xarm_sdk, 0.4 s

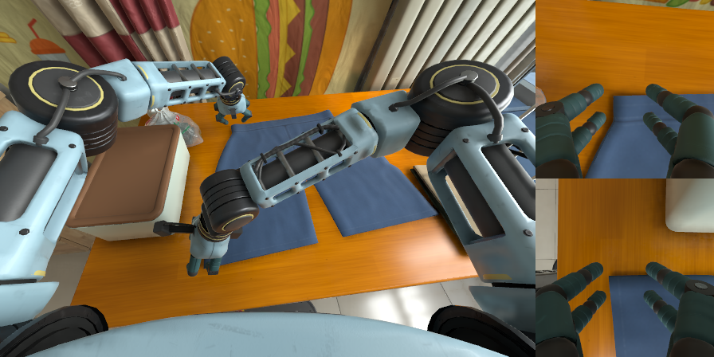R 245 145 63, -6 42 -91, 99 13 0, 45, tips 19 -31 131, 19 30 131, -19 30 131, -19 -30 131. L 699 118 64, 49 10 -87, 20 -98 0, 44, tips 19 30 131, 19 -30 131, -19 -30 131, -19 30 131. Base. Head 0 55. Camera 126 0 508, 57 0 -82, 0 -100 0
right.set_servo_cartesian([245.3, 145.3, 62.8, -179.8, -24.8, 97.6])
right.set_gripper_position(341)
right.move_thumb(18.6, -30.6, 131.2)
right.move_index(18.6, 30.4, 131.2)
right.move_middle(-18.6, 30.4, 131.2)
right.move_ring(-18.6, -30.4, 131.2)
left.set_servo_cartesian([699.3, 117.8, 63.5, 179.9, -29.9, 11.4])
left.set_gripper_position(336)
left.move_thumb(18.6, 30.0, 131.0)
left.move_index(18.6, -30.3, 131.0)
left.move_middle(-18.6, -30.3, 131.0)
left.move_ring(-18.6, 30.0, 130.8)
base.move(0.0, 0.0, 0.0)
head.move(0.1, 55.1)

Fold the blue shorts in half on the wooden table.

right.set_servo_cartesian([243.7, 148.8, 30.0, -179.8, -24.9, 97.6])
right.set_gripper_position(343)
right.move_thumb(18.6, -30.2, 130.6)
right.move_index(18.6, 30.9, 131.5)
right.move_middle(-18.6, 30.9, 131.5)
right.move_ring(-18.6, -31.0, 131.5)
left.set_servo_cartesian([704.3, 119.1, 31.1, 179.9, -29.9, 11.4])
left.move_thumb(18.6, 30.0, 130.9)
left.move_index(18.6, -30.3, 131.6)
left.move_middle(-18.6, -30.3, 131.6)
left.move_ring(-18.6, 31.1, 130.9)
base.move(-0.2, -0.2, 0.0)
head.move(-0.1, 55.0)
